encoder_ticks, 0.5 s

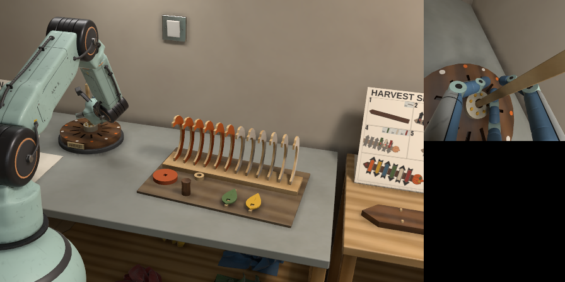R joints -3 58 84 116 45 -63, 710 192 94, 62 66 -43, 75 -65 8, 17, tips 0 -17 146, 16 9 147, -13 8 147. Torso joints 307. Base. Camera -773 -615 831, 87 21 -45, 25 -97 3
2019,2704,3006,3370,2557,1334,17,0,-17,146,16,9,147,-13,8,147,307,0,0,2048

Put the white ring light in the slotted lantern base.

2019,2704,3006,3370,2557,1334,0,0,-7,146,7,4,147,-4,2,146,307,0,0,2048
